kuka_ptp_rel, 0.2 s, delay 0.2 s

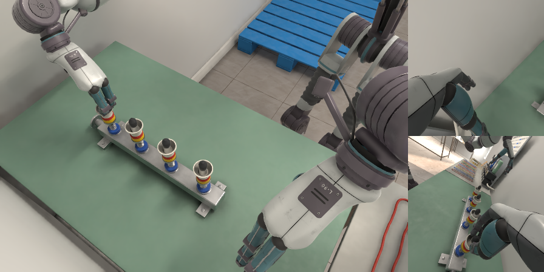R joints 87 46 -71 67 111 -78 -77, 785 -306 184, 2 0 -100, -4 100 0, 15, tips 22 39 153, 34 75 155, 9 75 155. L joints 66 43 -34 112 42 -95 39, 729 241 322, 0 0 -100, -100 0 0, 119, tips 21 13 152, 30 -130 154, 6 -130 154. Torso joints 523. Base. Camera 900 272 794, -35 -43 -83, -77 64 -2

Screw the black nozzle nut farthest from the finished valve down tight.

R: PTP_REL {A1 0.09, A2 -0.34, A3 -0.11, A4 -0.45, A5 -0.06, A6 -0.07, A7 -0.06}
R: GRIP(10.3)
R: SET_index({index_x 0.1, index_y 1.7, index_z 0.2})
R: SET_middle({middle_x 0.0, middle_y -2.8, middle_z 0.1})
L: PTP_REL {A1 -0.05, A2 0.00, A3 0.02, A4 -0.37, A5 0.06, A6 0.26, A7 -0.22}
